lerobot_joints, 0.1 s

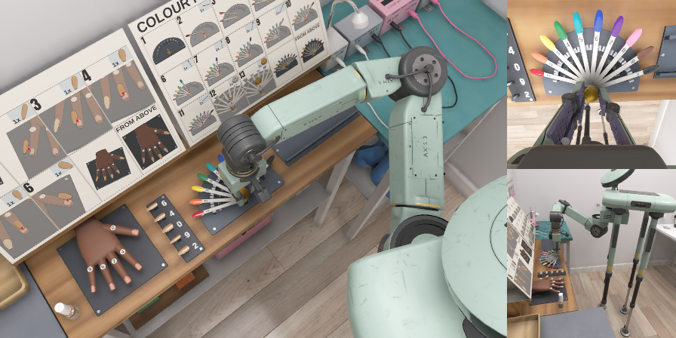R joints 22 109 -76 125 -67 91 -95, 487 260 69, 0 0 -100, 36 -93 1, 23. Torso joints 554. Base. Camera 108 338 1048, 40 -10 -91, -24 -97 1
{"j1.pos": 21.8, "j2.pos": 109.0, "j3.pos": -75.6, "j4.pos": 125.0, "j5.pos": -66.5, "j6.pos": 90.7, "j7.pos": -95.2, "grip.pos": 20, "t1.pos": 554.3, "forward.pos": 0.0, "left.pos": 0.0, "turn_left.pos": 0.0}

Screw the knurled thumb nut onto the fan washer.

{"j1.pos": 21.8, "j2.pos": 108.8, "j3.pos": -75.6, "j4.pos": 125.2, "j5.pos": -66.8, "j6.pos": 90.4, "j7.pos": -69.5, "grip.pos": 16, "t1.pos": 554.7, "forward.pos": -0.1, "left.pos": -0.1, "turn_left.pos": 0.0}
